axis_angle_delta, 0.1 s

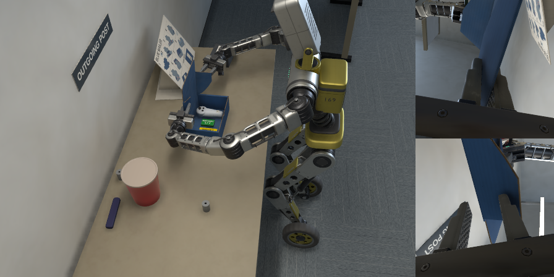R 534 -138 190, 31 95 2, -95 31 -7, 35. L 561 103 194, -1 -100 0, 100 -1 5, 9. Base. Camera 40 1435 1501, 21 -64 -73, -97 -22 -8

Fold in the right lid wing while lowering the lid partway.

right position: 0.3 2.0 0.0; rotation: -0.10 0.01 1.00 7.3; gripper: 4.4
left position: 0.1 0.0 0.0; rotation: 0.02 -0.07 1.00 0.5; gripper: 0.0
base: 0.0 0.0 0.0
